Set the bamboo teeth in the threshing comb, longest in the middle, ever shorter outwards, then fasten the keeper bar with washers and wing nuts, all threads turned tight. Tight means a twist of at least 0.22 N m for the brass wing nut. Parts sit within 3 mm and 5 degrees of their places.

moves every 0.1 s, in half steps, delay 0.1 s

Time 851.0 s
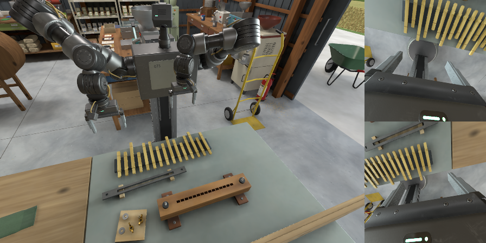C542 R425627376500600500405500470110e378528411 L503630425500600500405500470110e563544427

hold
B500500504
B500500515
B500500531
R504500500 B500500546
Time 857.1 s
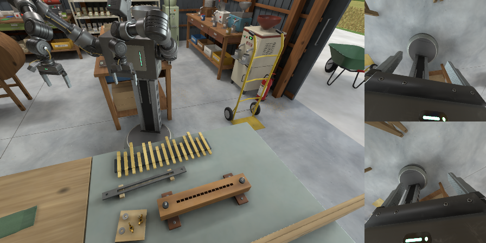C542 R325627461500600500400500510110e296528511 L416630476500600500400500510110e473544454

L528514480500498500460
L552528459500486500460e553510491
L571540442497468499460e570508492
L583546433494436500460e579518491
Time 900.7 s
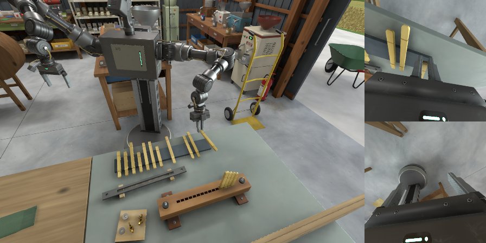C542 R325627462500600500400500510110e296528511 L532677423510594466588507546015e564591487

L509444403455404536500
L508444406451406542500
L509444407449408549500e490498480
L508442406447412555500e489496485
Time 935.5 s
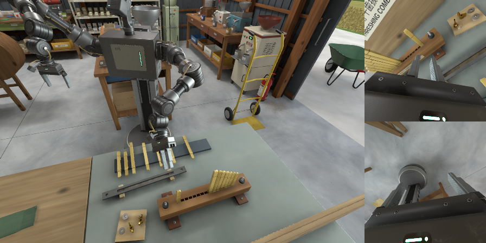C542 R325627461500600500400500510110e296528511 L487660350524557421435570531026e516594443

L469528576555568434500e474452496
L469526576554572438500e475450497
L469526576552576443500
L469526576550580449500
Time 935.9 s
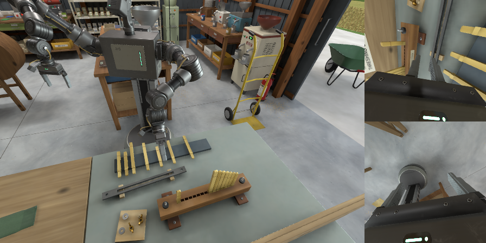C542 R325627461500600500400500510110e296528511 L482665363520571433484570569026e512585443

L471528575549584451500
L471526575547586457500
L468526574545588462500e494490500
L469526576544590466500
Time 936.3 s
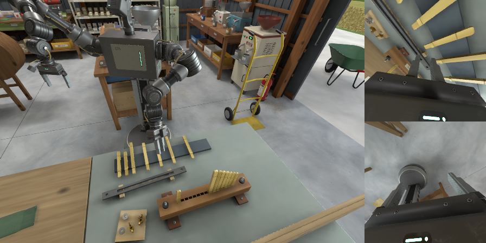C542 R325627461500600500400500510110e296528511 L476670378515585449548539579026e509580443

L470532578539584473500
L468538579529570481500
L473544565520548490500
L483542542e500534494
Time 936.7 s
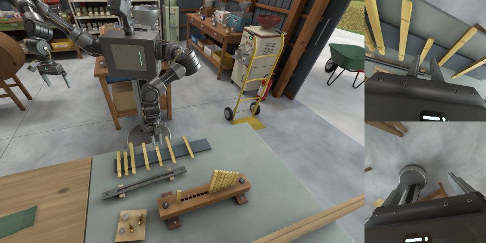C542 R325627461500600500400500510110e296528511 L469677395509594468592504539026e508579443

L492530518504506498500e502534495
Le503524497
L500502500
hold
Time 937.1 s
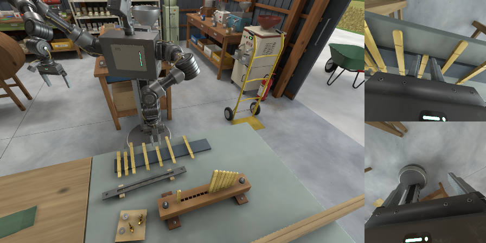C542 R325627461500600500400500510110e296528511 L467683401509596472596500529026e508584442

hold
L500520500
L500536500
L500538500
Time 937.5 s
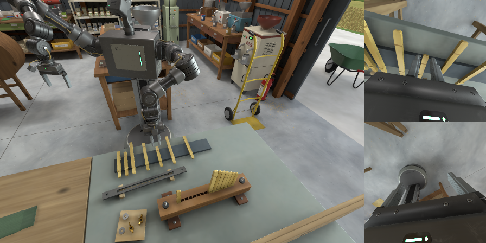C542 R325627461500600500400500510110e296528511 L467684401508595472596500529026e508585442

L499522498500500500474
hold
hold
hold
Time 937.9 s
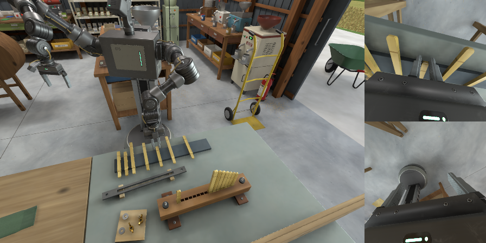C542 R325627461500600500400500510110e296528511 L467689401509596472596500529016e507589441

L500496500
L502484499
L503466497498496501500
L512442478491480504500
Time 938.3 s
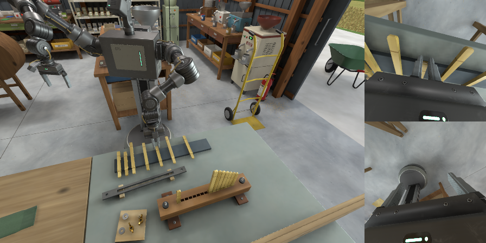C542 R325627461500600500400500510110e296528511 L467689401508596472596500529015e508589441

L523428456482458510500
L529432436471432519500
L535446429463414526500e514488507
L536454426457408533500e516498506
